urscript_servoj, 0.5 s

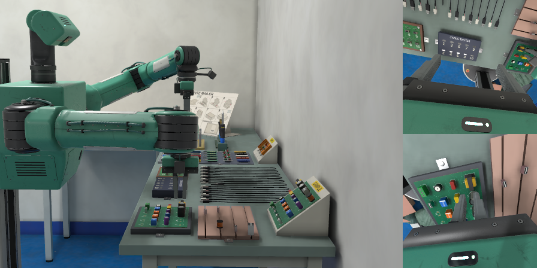R joints 92 19 -97 111 89 -84 5, 463 5 72, -1 -1 -100, 100 -5 -1, 15. L joints 114 58 -89 115 -69 103 -121, 482 281 292, 0 0 -100, 0 -100 0, 110. Torso joints 557. Camera 487 -1586 503, 3 99 -15, 100 -2 1
servoj([1.5991, 0.3324, -1.6949, 1.9411, 1.5586, -1.4626, 0.0909]) # right
rq_move(221) # right
servoj([1.9849, 1.0135, -1.5547, 2.0057, -1.2126, 1.8057, -2.1050]) # left
rq_move(0) # left
set_torso([0.557])

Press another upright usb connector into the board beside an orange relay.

servoj([1.5790, 0.2563, -1.6913, 1.5897, 1.5774, -1.4585, -0.1498]) # right
servoj([1.9923, 1.0130, -1.5599, 2.0047, -1.2085, 1.8052, -2.1054]) # left
set_torso([0.555])
